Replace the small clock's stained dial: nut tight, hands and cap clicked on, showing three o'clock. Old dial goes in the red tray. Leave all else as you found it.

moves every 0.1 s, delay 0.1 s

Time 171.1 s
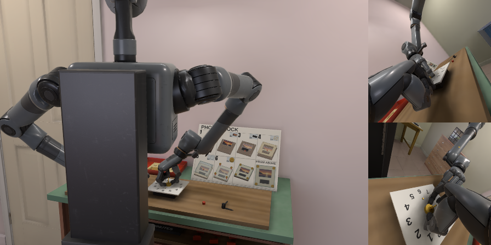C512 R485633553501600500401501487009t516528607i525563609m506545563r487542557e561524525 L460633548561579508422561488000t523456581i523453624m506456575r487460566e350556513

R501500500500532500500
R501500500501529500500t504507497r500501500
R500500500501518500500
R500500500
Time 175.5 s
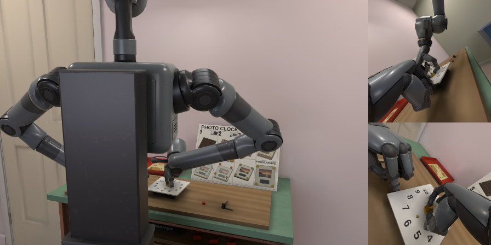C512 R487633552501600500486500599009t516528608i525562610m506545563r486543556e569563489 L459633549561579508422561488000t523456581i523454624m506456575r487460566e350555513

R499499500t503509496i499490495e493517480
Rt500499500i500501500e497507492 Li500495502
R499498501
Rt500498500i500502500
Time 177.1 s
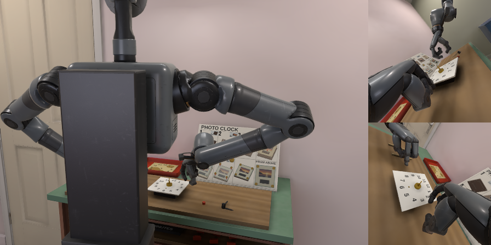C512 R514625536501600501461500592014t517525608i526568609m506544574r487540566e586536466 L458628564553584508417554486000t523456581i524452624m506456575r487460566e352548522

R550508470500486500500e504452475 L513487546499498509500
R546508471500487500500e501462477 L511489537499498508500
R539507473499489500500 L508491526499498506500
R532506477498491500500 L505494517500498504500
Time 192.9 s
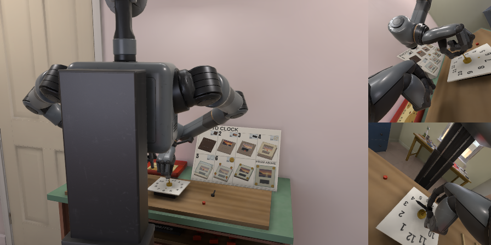C512 R485625551499600493469493405002t516532607i525556609m506545563r486543556e547542530 L462622583541591508411542481000t523456581i524452624m506456575r487460566e361539536

R499510500
R500508500
R500506500
hold
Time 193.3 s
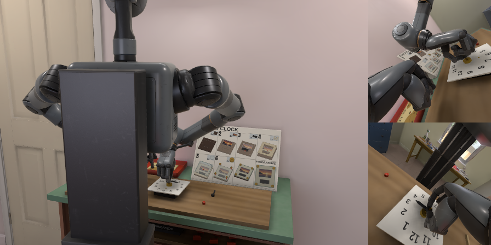C512 R485629552500600492470492405002t517532607i525556609m506545563r486543556e545544530 L462622583541591508411542481000t523456581i524452624m506456575r487460566e361539536

R500501500
hold
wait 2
R500500499500498500500
R500500499500497500500
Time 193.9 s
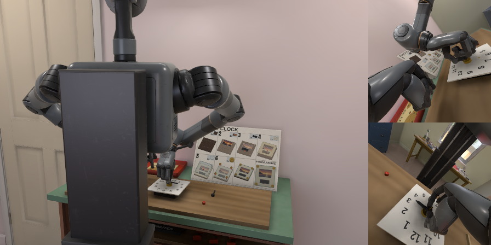C512 R485629551500600492470492405002t517532607i525556609m506545563r486543556e545544530 L462622583541591508411542481000t523456581i524452624m506456575r487460566e361539536

R500500500500497500500
R500500500500498500500
hold
hold
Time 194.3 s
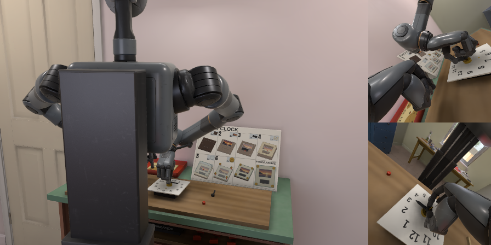C512 R485629551500600492474492404002t517532607i525556609m506545563r486543556e544544530 L462622583541591508411542481000t523456581i524452624m506456575r487460566e361539536

hold
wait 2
R500505500
R500509500
R500507500
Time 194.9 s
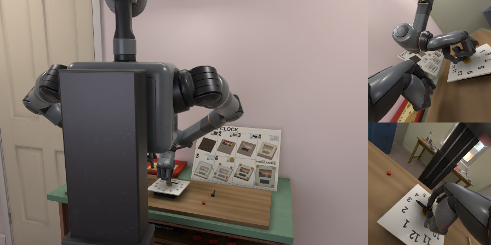C512 R485631551500600492473492404002t517532607i525556609m506545563r486543556e543545530 L462622583541591508411542481000t523456581i524452624m506456575r487460566e361539536

R500504500500499500500
hold
hold
R500503500t501504499i499495497 L497501496500496500500
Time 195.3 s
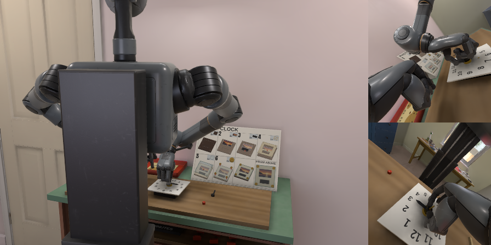C512 R485631551500600492474492404002t517532606i525556609m506545563r486543556e543545530 L462622583541591508411542481000t523456581i524452624m506456575r487460566e361539536

Rt499500500i500499500 L494501491500492500500
R500502499t500499500i500501500 L491500485500488500500
R500501499t500498501i500501500 L488500482500484500500
R500498500t500497501i500502500 L486500481500482500500
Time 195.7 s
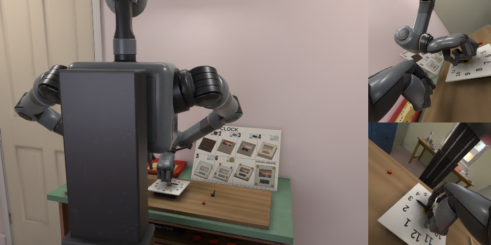C512 R485631551500600492474492404003t517531606i525557609m506545563r486543556e543545530 L460623578540591513415542469000t523456581i524452624m506456575r487460566e353552520

R500493500t500496501i500503500 L485500479500481500500e490547429
R502487499t500492501i501511500m500499504r500498504 L484500479500479500500e498542427
R508480498t501495501i501509500m500500506r500497506 L485500481501481500500e506536431
R515479498500505500500t501499500m500500506r500498508 L488500484501484500500e512528441
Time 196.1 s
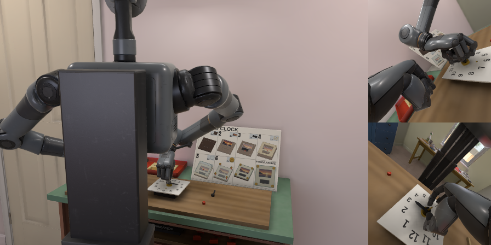C512 R486627551500600492474492404013t516525607i526565609m506544566r487542558e546542530 L453623570534591523427541446000t523456581i524452624m506456575r487460566e351569490

R519488498501522499500i500501500m500500506 L492501488500488500500e512518457
R522499497501538498500t500501500m500500505r500500504 L496501493500492500500
R529505495500546499500m500500504 L500501496
R536507495501549499500r500500502
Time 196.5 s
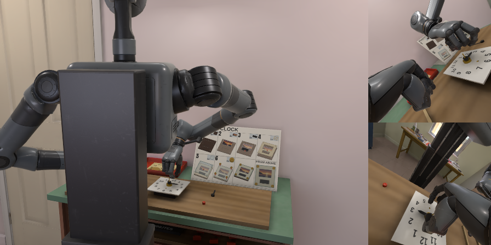C512 R494623550499600493439494421014t517525607i526568609m506544573r487540565e563539519 L449623565530591529436541435000t523456581i524452624m506456575r487460566e355574477

R539508494501550498500
R539508493501550498500e538484447
R538507493501549499500
R538507494501548498500
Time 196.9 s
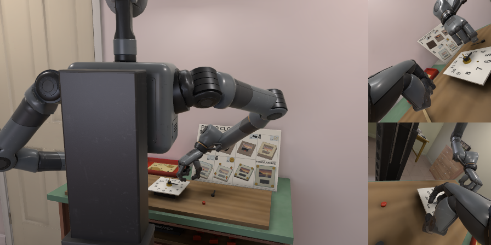C512 R511626548498600496401498484014t517525608i526568609m506544574r487540567e581533496 L450623565530591529436541435000t523456581i524452624m506456575r487460566e355575477

R537507495502546498500
R534507494502543498500
R528506495501536499500
R522505497501529499500
